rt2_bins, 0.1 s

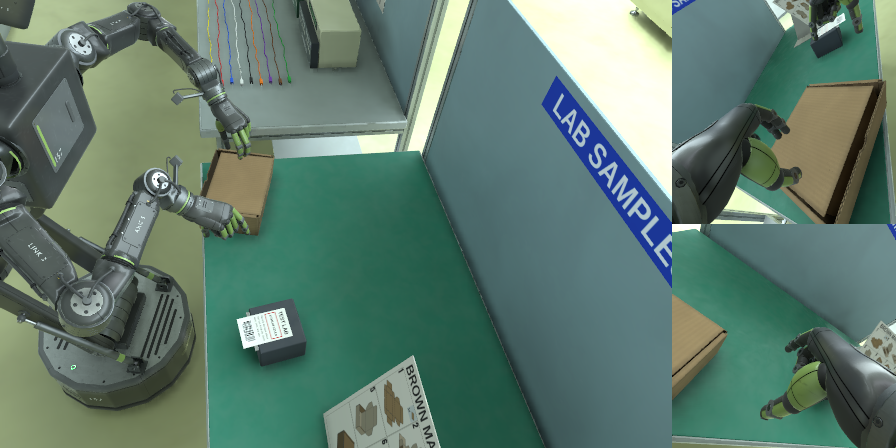R 468 -75 141, 21 3 -98, 98 3 21, 61, tips 15 -5 125, 15 98 125, 6 43 74, -10 40 66, -21 39 60. L 432 225 141, 15 -13 -98, -75 63 -20, 52, tips 15 -13 124, 24 -80 125, 6 -80 125, -10 -41 66, -21 -39 59. Base. Camera 692 -822 1117, 4 64 -77, 99 6 10

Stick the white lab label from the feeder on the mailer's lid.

0 130 107 129 130 115 135 127 128 131 128 128 126 128 128 128 128 128 128 128 128 128 128 128 128 128 128 128 128 117 128 128 128 128 128 128 128 128 128 128 128 128 128 128 128 128 128 128
